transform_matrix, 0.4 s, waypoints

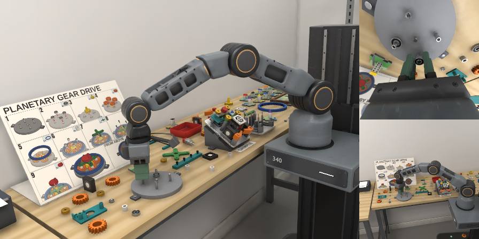R 619 -216 47, 0 -1 -100, 61 79 0, 21. Base. Camera 1126 551 482, -63 -72 -29, -74 67 -7
matrix: -0.792 0.611 0.002 0.619 0.611 0.792 -0.008 -0.216 -0.006 -0.005 -1.000 0.047; gripper: 0.021
base: 0.000 0.000 0.000

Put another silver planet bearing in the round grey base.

matrix: -0.792 0.611 -0.003 0.619 0.611 0.792 -0.003 -0.216 0.001 -0.004 -1.000 0.042; gripper: 0.036
